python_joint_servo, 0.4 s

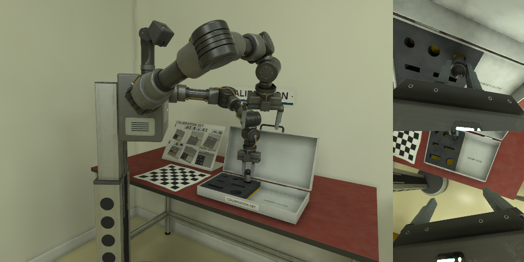R joints 127 48 -109 107 -72 34 70, 499 -275 401, 3 34 -94, 100 -9 0, 110. L joints 89 4 -115 76 -66 5 -134, 553 69 90, 0 0 -100, 88 -47 0, 33. Torso joints 801. Base. Camera 231 -1227 553, 4 98 -19, 100 -3 3
right.servo_j([2.210, 0.840, -1.906, 1.864, -1.250, 0.593, 1.214])
right.gripper.move(0.110)
left.servo_j([1.558, 0.067, -2.007, 1.335, -1.146, 0.083, -2.343])
left.gripper.move(0.033)
torso.move(0.801)
base.move(0.000, 0.000, 0.000)

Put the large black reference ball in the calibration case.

left.servo_j([1.531, 0.057, -2.024, 1.301, -1.124, 0.075, -2.371])
left.gripper.move(0.023)
